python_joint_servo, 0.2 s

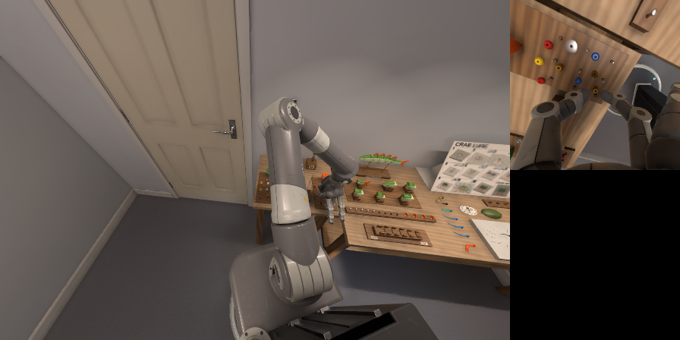R joints 4 57 -57 119 55 57 63, 349 -356 52, 0 0 -100, -100 6 0, 18, tips 0 -21 176, 30 125 157, 0 20 178, -30 125 157. Torso joints 822. Camera 13 135 866, 61 -18 -77, -29 -96 0
arm.servo_j([0.067, 0.994, -0.996, 2.082, 0.967, 0.991, 1.092])
arm.gripper.move(0.018)
arm.move_thumb(0.000, -0.021, 0.176)
arm.move_index(0.030, 0.125, 0.157)
arm.move_middle(0.000, 0.020, 0.178)
arm.move_ring(-0.030, 0.125, 0.157)
torso.move(0.822)

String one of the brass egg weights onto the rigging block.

arm.servo_j([0.066, 0.995, -0.995, 2.085, 0.973, 0.987, 1.091])
arm.move_thumb(0.000, -0.022, 0.176)
arm.move_index(0.030, 0.126, 0.156)
arm.move_middle(0.000, 0.020, 0.179)
arm.move_ring(-0.030, 0.124, 0.157)
